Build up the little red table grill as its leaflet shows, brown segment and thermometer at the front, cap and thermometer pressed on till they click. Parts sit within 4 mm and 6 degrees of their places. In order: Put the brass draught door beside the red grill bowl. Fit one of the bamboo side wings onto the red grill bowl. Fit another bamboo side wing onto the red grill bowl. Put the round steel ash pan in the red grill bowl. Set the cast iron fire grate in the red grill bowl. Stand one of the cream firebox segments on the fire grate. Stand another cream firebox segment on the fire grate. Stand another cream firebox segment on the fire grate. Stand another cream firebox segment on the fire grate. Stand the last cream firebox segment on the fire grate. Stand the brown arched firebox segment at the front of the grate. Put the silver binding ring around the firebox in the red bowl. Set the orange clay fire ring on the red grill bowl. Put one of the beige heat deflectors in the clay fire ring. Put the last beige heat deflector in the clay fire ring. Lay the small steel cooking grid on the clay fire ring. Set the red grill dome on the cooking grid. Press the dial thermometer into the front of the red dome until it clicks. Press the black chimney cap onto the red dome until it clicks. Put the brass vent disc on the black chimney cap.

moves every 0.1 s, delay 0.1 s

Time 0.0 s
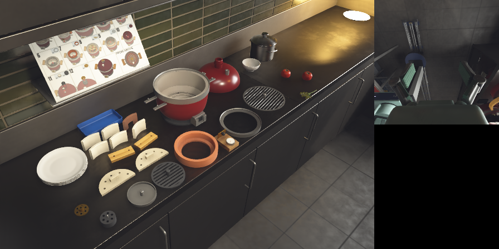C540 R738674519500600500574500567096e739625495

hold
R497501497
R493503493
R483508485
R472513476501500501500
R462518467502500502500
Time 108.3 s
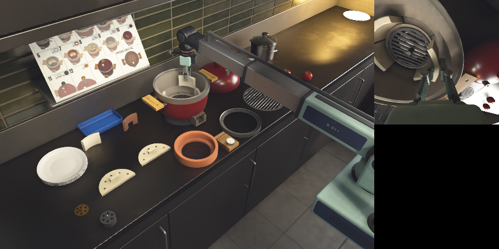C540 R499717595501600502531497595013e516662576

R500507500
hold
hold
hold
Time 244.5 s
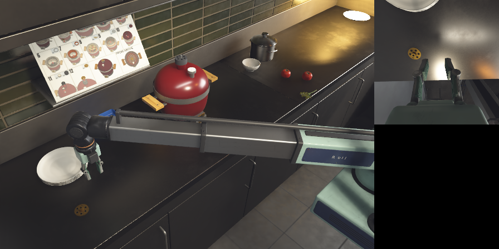C540 R411726440500600500574500567038e434671437

R471537455
R478535465
R485530478
R493523488
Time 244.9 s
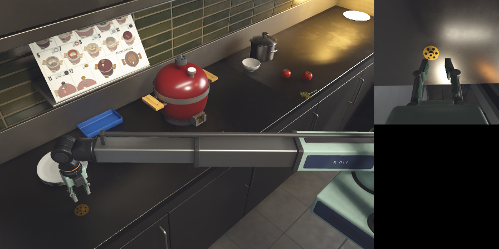C540 R403736427500600500574500567038e428679427

R497515495
R499508498
hold
hold
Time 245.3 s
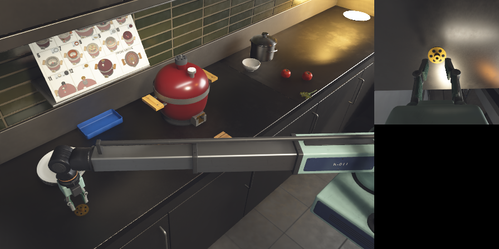C540 R401743424500600500574500567038e426685425

hold
hold
R500503500
R501507500500501500500
R501514501
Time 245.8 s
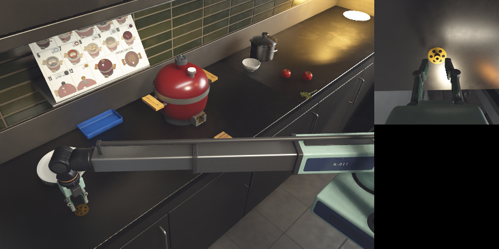C540 R401743424500600500574500567038e426685425

R501518501
R501518501
R501515500
R500509500
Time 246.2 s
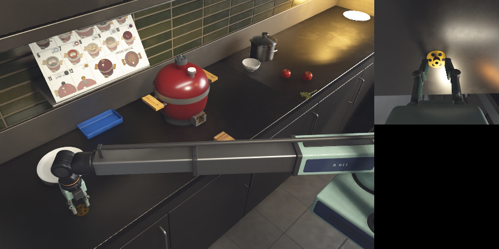C540 R401749424500600500575500567038e426690425

hold
hold
R500500500500500500462
hold
hold
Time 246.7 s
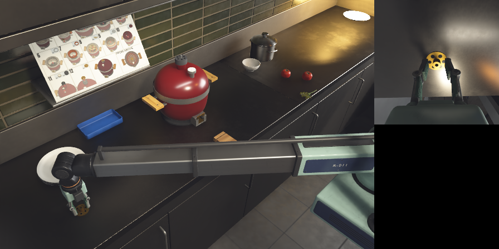C540 R401750424500600500575500567038e426692425

hold
hold
hold
hold
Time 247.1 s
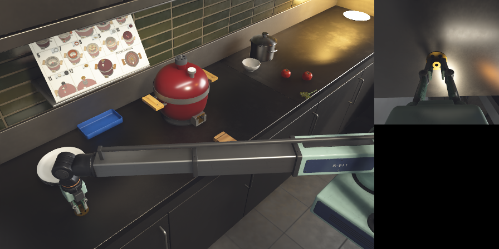C540 R401750424500600500575500566017e426692425

hold
R500493500
R501485501
R505472508
R511463518
R519458532
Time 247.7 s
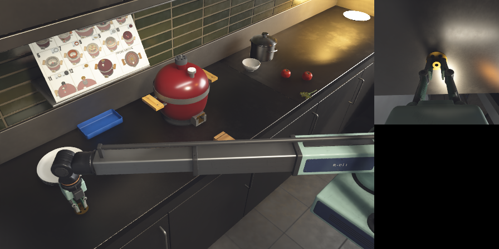C540 R402745426500600500575500566017e428685427

R526459542
R531461550
R534464555
R535467557
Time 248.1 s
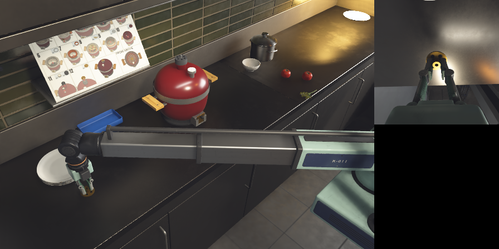C540 R410732439500600500575500567017e436674440

R536468558
R536469557
R536468557
R536468557
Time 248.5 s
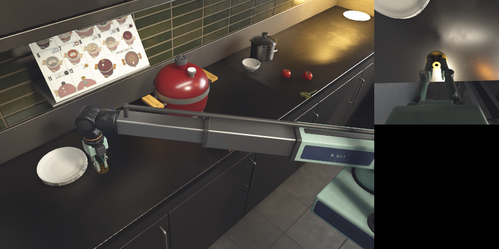C540 R420723455500600500575500567017e445667453

R536469557
R535468557
R535468557
R535468557
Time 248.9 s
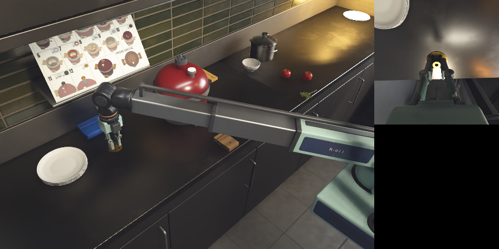C540 R431712474500600500575500567017e456658470

R535467557
R535467557
R535467557
R535467557
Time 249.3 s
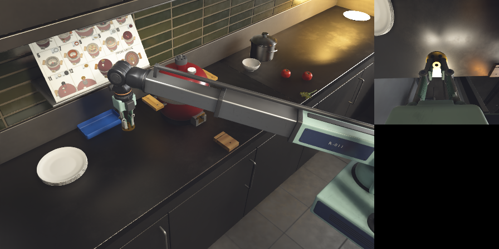C540 R443702493500600500575500567017e466649486

R535467557
R535467557
R535467557
R535468557
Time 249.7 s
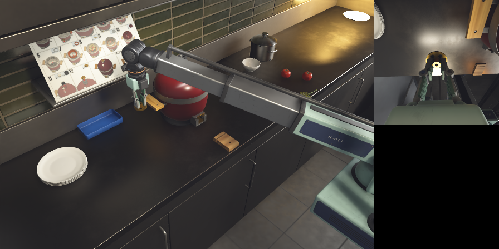C540 R455690513500600500575500567017e479637507

R535468557
R536469558
R536469558
R536470558
